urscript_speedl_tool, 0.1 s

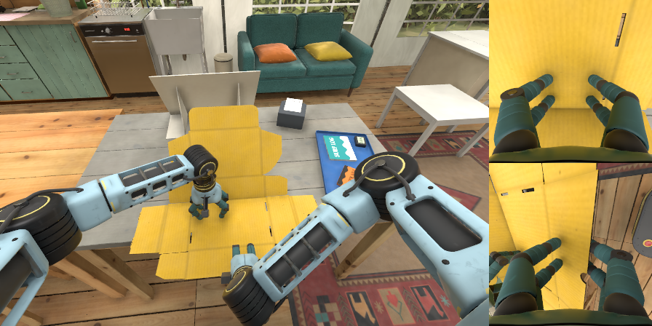R -1 599 209, -4 84 55, 7 55 -83, 27, tips 19 -21 130, 19 23 131, -19 22 131, -19 -20 131. L -107 594 367, 0 100 0, -100 0 -9, 49, tips 19 33 131, 19 -33 131, -19 -33 131, -19 33 131. Base. Head -6 46. Camera 1391, 0 72 70, 100 0 0

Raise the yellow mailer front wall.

speedl(in_tool([0.002, -0.114, -0.064, -0.97, -0.01, 0.00]), a=5) # right
rq_move(198) # right
set_thumb([0.000, 0.000, 0.000]) # right
set_index([0.000, 0.000, 0.000]) # right
set_middle([0.000, 0.000, 0.000]) # right
set_ring([0.000, 0.000, 0.000]) # right
speedl(in_tool([0.000, 0.000, 0.000, 0.00, 0.00, 0.00]), a=5) # left
rq_move(129) # left
set_thumb([0.000, 0.000, 0.000]) # left
set_index([0.000, 0.000, 0.000]) # left
set_middle([0.000, 0.000, 0.000]) # left
set_ring([0.000, 0.000, 0.000]) # left
set_base([0.000, 0.000, 0.00])
set_head([0.00, 0.00])
